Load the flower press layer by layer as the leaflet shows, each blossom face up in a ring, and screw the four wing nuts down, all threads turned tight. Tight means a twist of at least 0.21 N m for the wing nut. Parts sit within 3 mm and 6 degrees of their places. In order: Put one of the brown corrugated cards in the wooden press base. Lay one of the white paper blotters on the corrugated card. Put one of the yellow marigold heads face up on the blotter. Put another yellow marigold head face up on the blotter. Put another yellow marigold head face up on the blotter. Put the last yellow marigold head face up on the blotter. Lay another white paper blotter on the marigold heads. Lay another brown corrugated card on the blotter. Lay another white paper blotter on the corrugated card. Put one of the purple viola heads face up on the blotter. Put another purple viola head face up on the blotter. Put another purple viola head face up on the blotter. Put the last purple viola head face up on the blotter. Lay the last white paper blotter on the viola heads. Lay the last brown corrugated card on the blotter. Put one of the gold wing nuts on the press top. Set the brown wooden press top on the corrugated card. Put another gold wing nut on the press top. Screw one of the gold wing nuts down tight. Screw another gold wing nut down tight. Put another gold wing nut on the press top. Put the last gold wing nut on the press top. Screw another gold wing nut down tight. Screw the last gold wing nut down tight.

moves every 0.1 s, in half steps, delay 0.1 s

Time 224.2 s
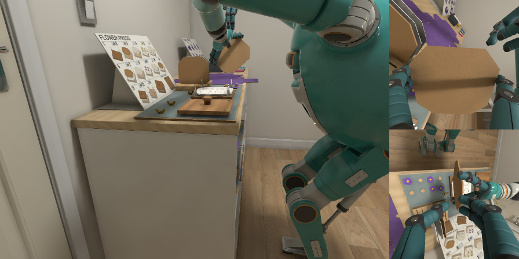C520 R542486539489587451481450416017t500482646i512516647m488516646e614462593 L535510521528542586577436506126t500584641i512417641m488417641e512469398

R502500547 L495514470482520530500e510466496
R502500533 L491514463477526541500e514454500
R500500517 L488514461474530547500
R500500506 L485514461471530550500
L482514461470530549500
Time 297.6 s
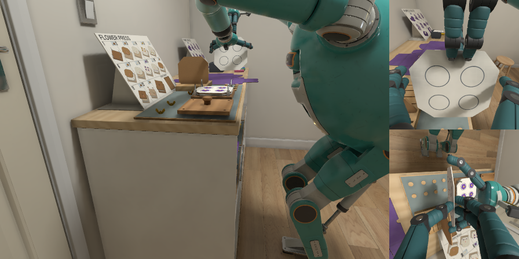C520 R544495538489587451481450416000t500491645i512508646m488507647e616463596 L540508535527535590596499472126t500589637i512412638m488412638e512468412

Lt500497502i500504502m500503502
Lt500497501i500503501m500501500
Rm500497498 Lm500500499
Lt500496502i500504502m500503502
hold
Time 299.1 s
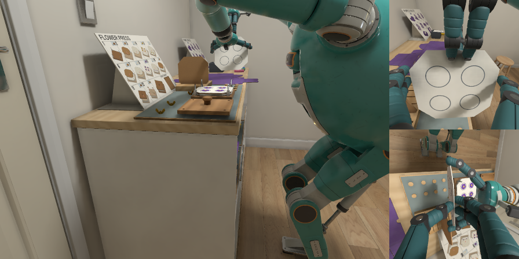C520 R544495538489587451481450416000t500491645i512508646m488507646e616463596 L541508535527535590596499472126t500590636i512412637m488412637e512468412

hold
hold
hold
hold
L499498496
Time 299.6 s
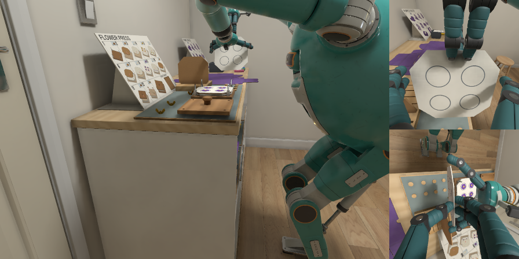C520 R544495538489587451481450416000t500491645i512508646m488507646e616463596 L541508535527535590596499472126t500592635i512410636m488410636e512468412

L497496492
L496494487
L494492480
L494492477
L494492477
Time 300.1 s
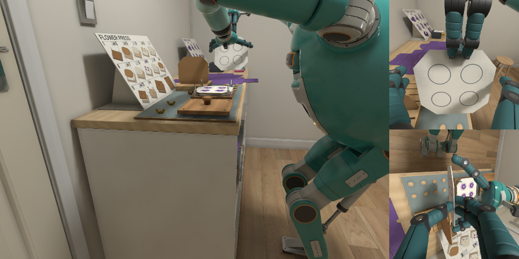C520 R544495538489586451481450416000t500491645i512508646m488507646e616463596 L539506531527535590596499472126t500592635i512410636m488410636e512469407

L496494485
L496496490
hold
hold
hold
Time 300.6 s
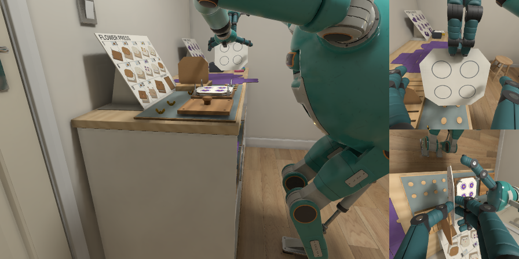C520 R544495538489586451481450416000t500491645i512508646m488507646e616463596 L538505528527535590596499472126t500592635i512410636m488410636e512470404

hold
hold
L507504507500496500500
L512508514500492497500
L512510522500492497500
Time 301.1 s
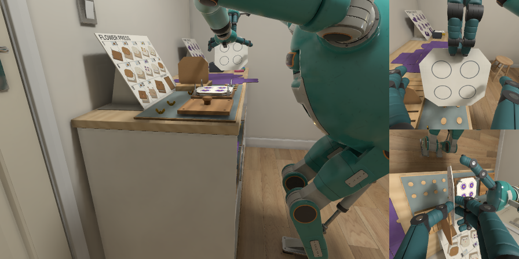C520 R544495538489587451481450416000t500491645i512508646m488507646e616463596 L539506529525535590596499474126t500592635i512410636m488410636e514462407

L509512525500494497500
L506510523
L504506515500498500500
L502504507
hold
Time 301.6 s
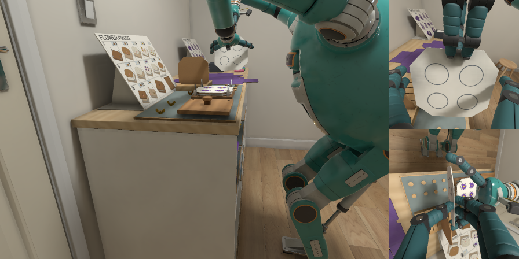C520 R544495538489587451481450416000t500491645i512508646m488507646e616463596 L541508535522534591597497477126t500592635i512410636m488410636e518454416

hold
hold
Lt500488508i500508506m500509506
Lt500485509i500512508m500512508
Lt500491505i500513508m500512508
Lt500499500i500501500m500501500
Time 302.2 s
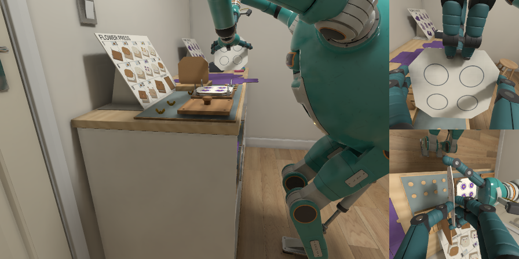C520 R544495538489587451481450416000t500491645i512507646m488507646e616463596 L541508535522534591597498477126t500583641i512416641m488416641e518454416

Lt500496502i500502500m500501500
Lt500494503i500501500
hold
Lm500502501
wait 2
Rt500501500i500499500m500499500
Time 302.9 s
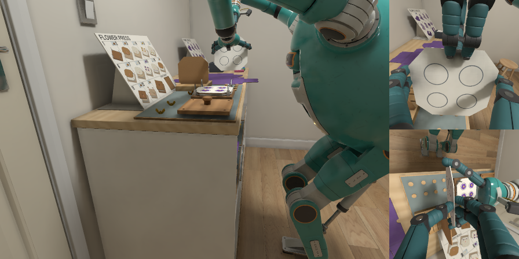C520 R544495538489587451481450416000t500491645i512508646m488507646e616463596 L541508535522534591597498477126t500582641i512416640m488416641e518454416

Rt500501500i500499500m500499500
Rt500498500i500502500m500502500 Lt500497502i500504502m500503501
Rt500497500i500503500m500503500
Rt500496500i500504500m500504500
Ri500504500m500504500
Rt500497500m500504500
Ri500502500
R499496501503500500500 L499502499
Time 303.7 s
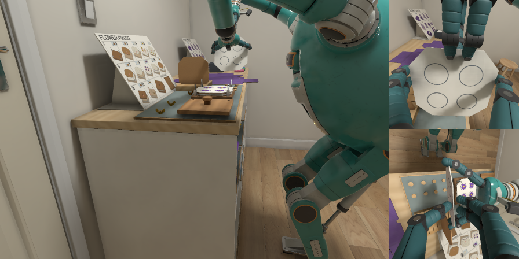C520 R544495538489587451481450416009t500486645i512513646m488513646e616463596 L541508535522534591597498477126t500583641i512416641m488416640e518454416

R496486504507500498500 L499506496
R487478504521500495500 L497512486493500502500
R476474502539500491500 L491520472482500505500
R457482495551500488500i500501500 L482520452469500509500
R436496491556500488500 L476520435455500512500
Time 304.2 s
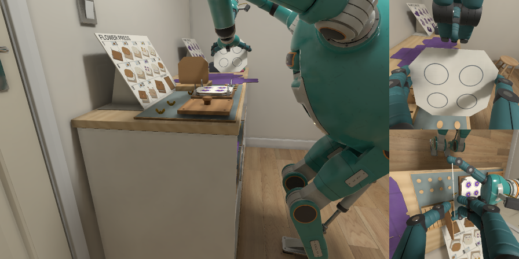C520 R540491539494595470479470407011t500485645i512513646m488514646e602455592 L540512530521544588597498478126t500583641i512416641m488416640e518452412

R421512490548500491500 L469520425445500514500e511476466
R409528496530500495500 L468520421441502515500e518466481
R402540503514500497500 L466524426437502516500e521462504
R398546504 L464530434437502516500e520468528
R401546504 L458538443437500514500e518476551
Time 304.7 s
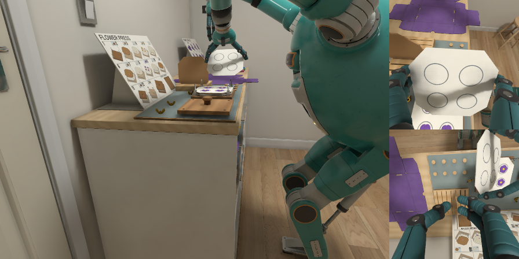C520 R517497539501600500478500402011t500485645i512514646m488514646e576451578 L531519509512584553598500478126t500583641i512416641m488416640e522444409

R414544505 L455546451437500514500
R435534504 L460550464444502515500
R460524503500500503500 L470550476455502512500
R479512502 L480540486468502508500
L490526493482500505500
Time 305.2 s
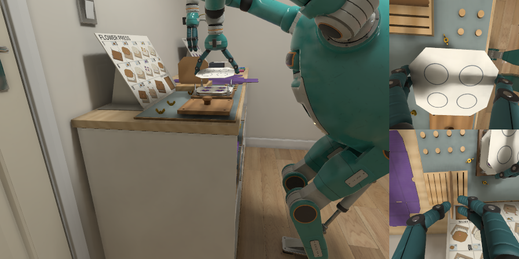C520 R499506540501600500478500402011t500485645i512514646m488514646e565455571 L520531497502600506597499478126t500583641i512416641m488416640e525445426

L497514497492500503500
R500500500 L500506500
L501502501499500501500
hold
hold
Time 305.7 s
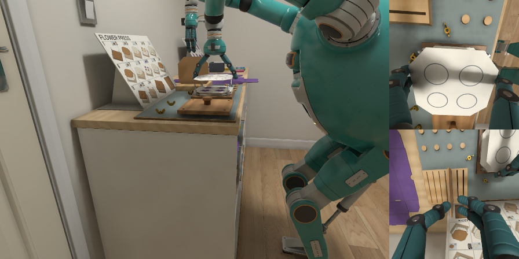C520 R498506540500600500478500402011t500485645i512514646m488514646e565455571 L519534496500600500597500478126t500583641i512416641m488416640e525445429

hold
R502508507 L497504500
R502518513 L497510500497500500500
R502524513 L499518499
R502524510e506502506 L500524500497498500500
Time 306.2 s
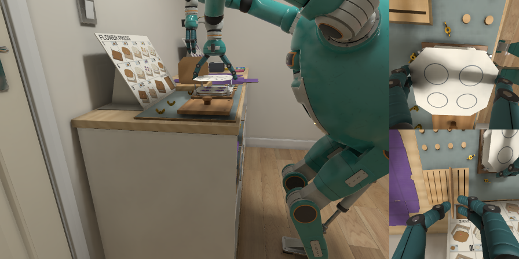C520 R498509541500600500478500402011t500485645i512514646m488514646e566456573 L519535496500600499597500478126t500583641i512416641m488416640e525447430

R500522506 L500528500e500510514
R500518500500502500500 L500530500e499510513
R500514500 L500524500e496510507
R500510500 L500520500e497508506
R500506500 L500510500
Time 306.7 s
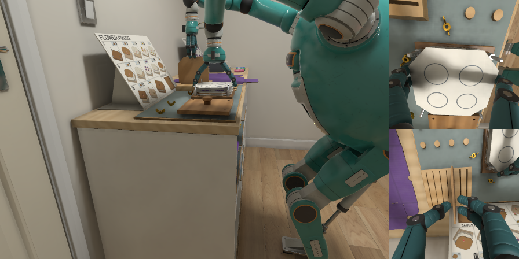C520 R499514542500600500477500403011t500485645i512514646m488514646e566457574 L519542496500600498598500478126t500583641i512416641m488416640e524449433

hold
hold
R500502500t500503500i500497500m500497500
R500506500t500504500i500496500m500496500
Rt500504500i500496500m500496500
Rt500504500i500496500m500496500 Li500502501m500503502
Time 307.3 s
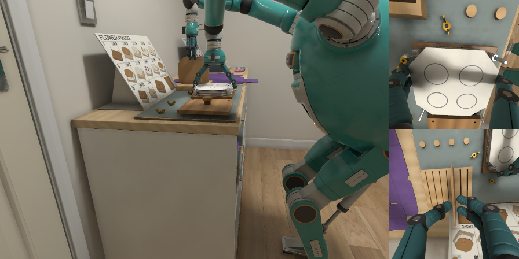C520 R499515542500600500477500403006t500488645i512512646m488511646e566457574 L519543496500600498598500478126t500583641i512416641m488416640e524449433

Rt500504500i500496500m500496500
Rt500504500i500496500m500495500
Rt500499500i500498500m500501500
Rt500503499i500498499m500498499
Rt500504498
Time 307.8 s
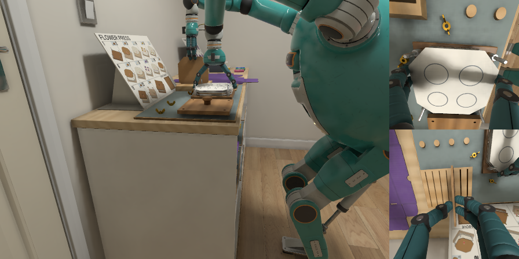C520 R499515542500600500477500403001t500491645i512509647m488509647e566457574 L519543496500600498598500478126t500583641i512416641m488416641e524449433

Rm500497499
Ri500498499
hold
Lt500498501
Rm500497499 Lt500499500i500501500m500501500
Lt500501499i500499499m500499499
Lt500502499i500497498m500497498
Lt500503498i500496497m500496497
Lt500506495i500495496m500495496
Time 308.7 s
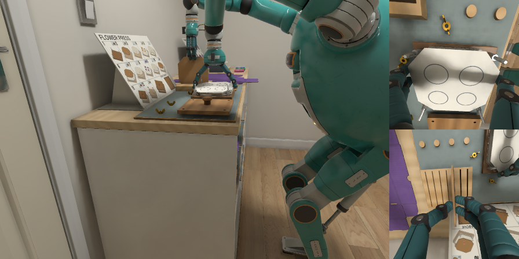C520 R499515542500600500477500403000t500491645i512508647m488509647e566457574 L519543496500600498598500478126t500585640i512414639m488415640e524449433

Lt500506495i500496497m500496497
Li500498499
R500498500 L500498500
R500492500 L500484500
R503484500 L503466500503500500500
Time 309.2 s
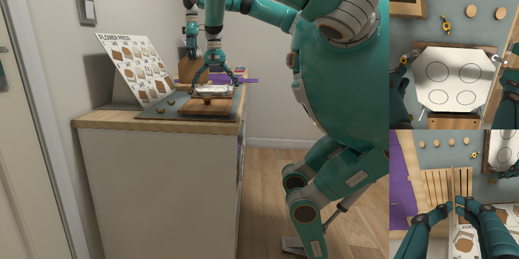C520 R499514542500600500477500403000t500491645i512508647m488509647e566457574 L519543496500600498598500478126t500591635i512410636m488410636e525449432

R513472496 L510442498514500497500
R527462493499500501500 L520422494527500493500
R551456485496500501500 L531410494544500489500e500462391
R575458481492500500500 L541406498559500488500e501474373
R592462480486500503500 L544412515566500486500e497498377
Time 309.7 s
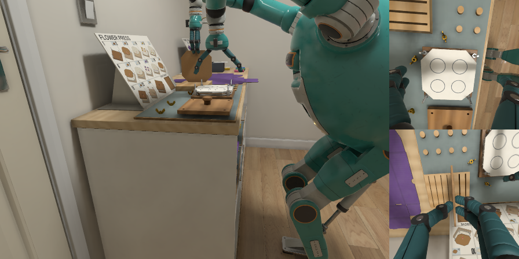C520 R507505540499600498477498403000t500491645i512509647m488508647e574453578 L525524496506597524598500478126t500591635i512410636m488410636e525440409

R600466480479500505500 L542420535568500485500e490522404
R602470482466500506500 L535428556566500483500e485532441
R599474484456500508500 L528440569561500484500e481536473
R586480489453500508500 L521458570552500487500e480534500
R569486489456500508500 L516478561541500490500
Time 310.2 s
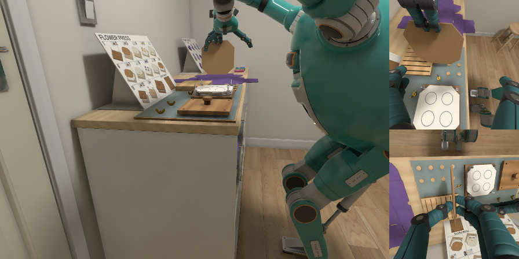C520 R534497534492595471478470407000t500491645i512509647m488508647e602458593 L535503510517565574598500478126t500591635i512410636m488410636e521447396

R545490491466500506500 L510492541527500493500
R527496495480500503500 L506502523515500496500
hold
R503500500497498500500 L500504503
R500500500
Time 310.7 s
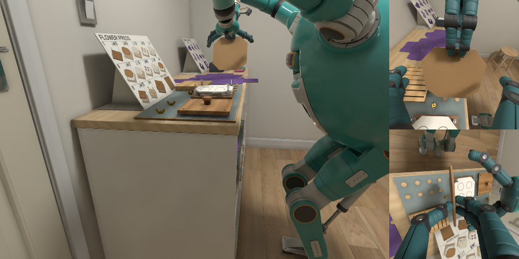C520 R542495532488587452480450415000t500491645i512509647m488508647e613462596 L537501519519550584598500478126t500591635i512410636m488410636e519450399

hold
hold
L500506506506500500500
L502512513508500500500
L505518521513502498500
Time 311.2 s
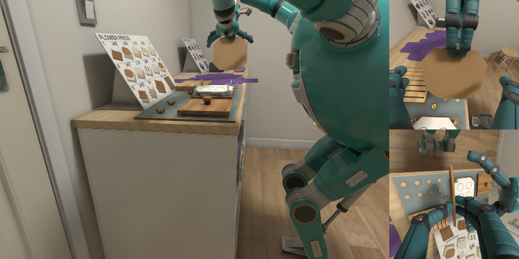C520 R543495532489587451481450416000t500491645i512509647m488508647e613462596 L537502520519548586598500478126t500591635i512410636m488410636e519451400

L506522528514502497500
L505520530510500498500
L505514527506500500500
L506510520
L503508514
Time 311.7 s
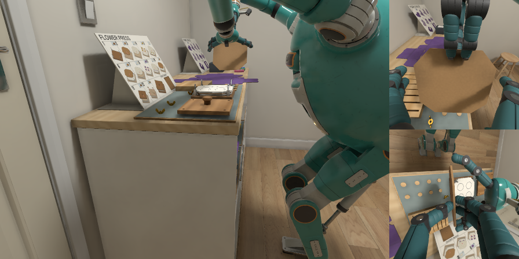C520 R543495532489587451481450416000t500491645i512509647m488508647e613462596 L539507527521540589597501477126t500591635i512410636m488410636e517454408

hold
hold
hold
Lt500496503i500505503m500504503
Lt500488508i500512508m500512508
Lt500488508i500512508
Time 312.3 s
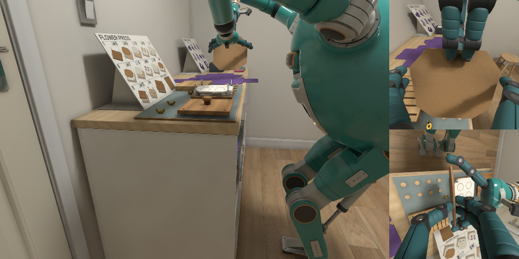C520 R542495532489587451481450416000t500491645i512509647m488508647e613462596 L539508528521540589597501477126t500589637i512413638m488412638e517454409

Lt500495503i500504503m500505503
Lt500500499i500499499m500499499
Lm500498498
Lt500496502i500503501m500502501
Lm500504502
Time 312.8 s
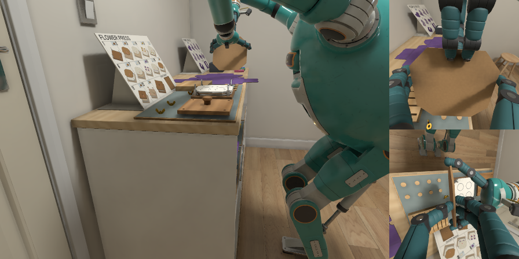C520 R542495532489587451481450416000t500491645i512509647m488508647e613462596 L539507528521540589597501477126t500585639i512416641m488416640e517454409

hold
Lm500502501
hold
Rt500502499
Rt500501500i500499500m500499500
Rt500499500i500501500m500501500
Rt500498500i500502500m500502500
Rt500496500i500504500m500504500
Rt500495500i500505500m500505500
Rt500489500i500512500m500512500
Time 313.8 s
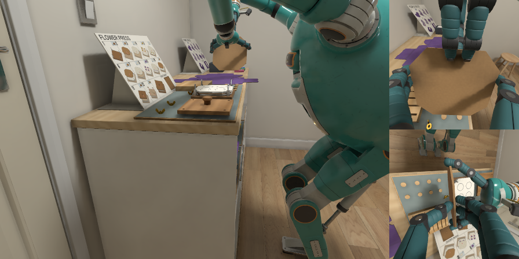C520 R542495532489587451481450416006t500488645i512512647m488511647e613462596 L539507528521540589597501477126t500584640i512417641m488417641e517453409

Rt500483500i500517500m500517500
hold
Ri500508500
hold
hold
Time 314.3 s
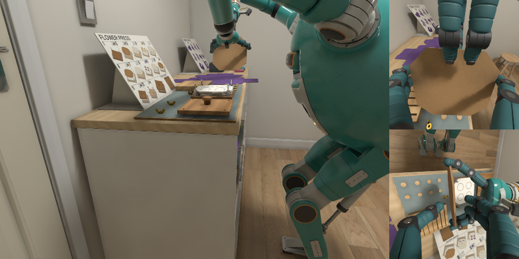C520 R542495532489587451481450416041t500470646i512529647m488529647e613462596 L539508528521540589597501477126t500584640i512417641m488417641e517454409

R499500501
R497496506501500499500 L500504497
R493494513504500499500 L498510493497500500500
R476504522511500497500 L493518482489500503500
R459520527520500497500 L487522468479500505500
R441540529527500495500 L480522452465500508500
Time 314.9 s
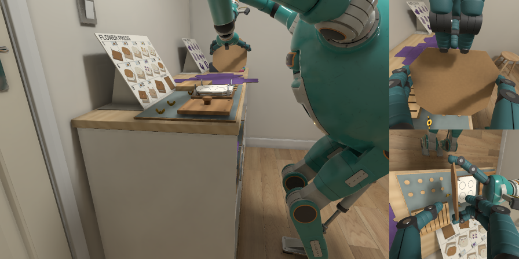C520 R539496536490589456480455413042t500470646i512529647m488529647e607461595 L538510525520546587597501477126t500584640i512417641m488417641e518453407

R428558531532502492500e423484478 L475522440451500511500
R423566531535502492500e416484472 L472522434444498512500
R423568531535500492500 L472524434441498512500e527452512
R430566529534500494500 L467530440439500514500
R438558526530500495500 L462536450438500515500
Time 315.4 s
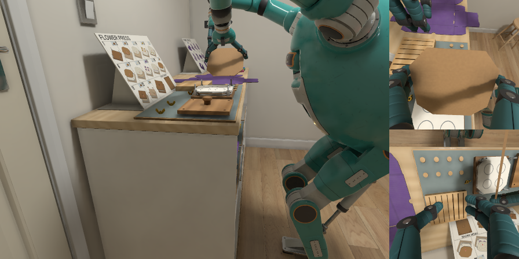C520 R519512545497599485478485404042t500470646i512529647m488529647e585458587 L530518507513582556598500478126t500584640i512417641m488417641e523443407

R454542519523500497500 L460544461439500514500
R469526512516500498500 L461548471442500514500
R485512507 L467548479451502511500e514504583
R496504501503500500500 L477542486463502509500
L487532493477500506500
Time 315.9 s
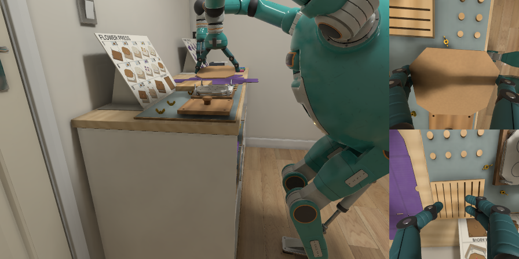C520 R510520549500600500477500403042t500470646i512529647m488529647e576460583 L520530497503600509597499478126t500584640i512417641m488417641e526443426

L494520497487500504500
R500500500 L500510500
hold
hold
L500500500
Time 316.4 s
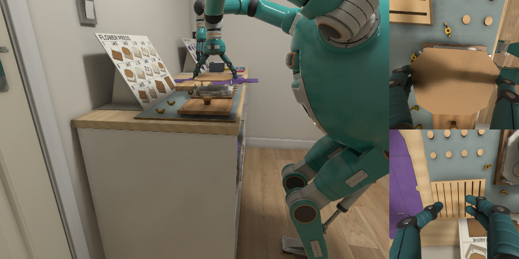C520 R510520549500600500477500403042t500470646i512529647m488529647e577460583 L519534496500600500597500478126t500584640i512417641m488417641e527444430

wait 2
L499504499
L497510494499498499500
L497514492
L497518492
L497526494
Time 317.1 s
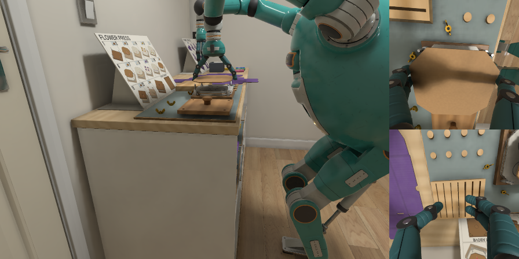C520 R510520549500600500477500403042t500470646i512529647m488529647e577460583 L518536495501600500598499478126t500584640i512417641m488417641e526445429

L499530499
L500526500501500499500
L501520501
L500510500
hold
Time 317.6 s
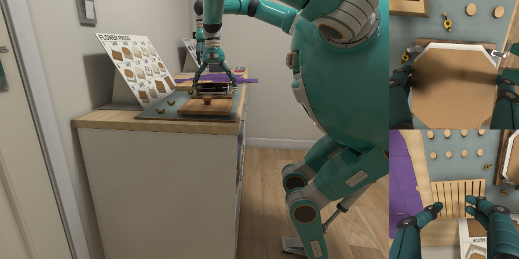C520 R510520549500600500477500403042t500470646i512529647m488529647e577460583 L518542495501600500598499478126t500584640i512418641m488417641e524448430

hold
L500502500
hold
hold
hold
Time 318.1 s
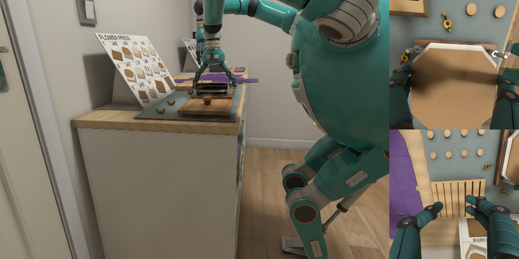C520 R510520549500600500477500403042t500470646i512529647m488529647e577460583 L518542495501600500598499478126t500584640i512418641m488416641e524448430

hold
hold
hold
hold
hold
